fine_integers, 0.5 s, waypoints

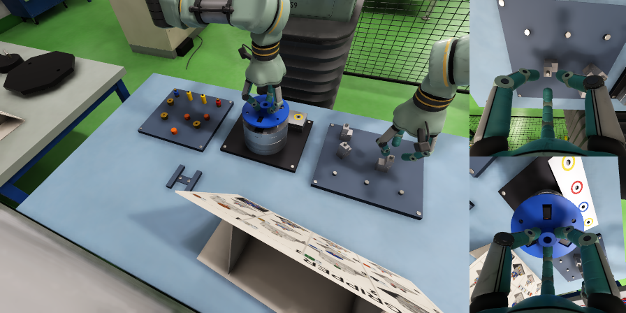R 455 -3 138, 0 0 -100, -48 88 0, 24, tips 0 -21 146, 17 10 146, -16 9 145. L 451 334 83, 0 0 -100, 54 -84 0, 31, tips 0 24 146, 21 -12 146, -20 -12 146. Base. Camera 937 171 590, -52 -32 -79, -41 91 -10
45472,-294,13787,7804,-30402,-33,2356,0,-2071,14569,1724,990,14598,-1634,921,14549,45148,33366,8323,30098,8839,-8,3149,0,2384,14615,2073,-1191,14609,-2026,-1187,14617,0,0,0

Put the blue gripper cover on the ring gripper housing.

45484,-248,11582,7819,-30411,-33,867,0,-369,13763,-380,-409,13295,262,-290,13444,45151,33347,8328,30097,8838,-6,3161,0,2393,14614,1995,-1154,14607,-2034,-1201,14613,-4,-1,-1
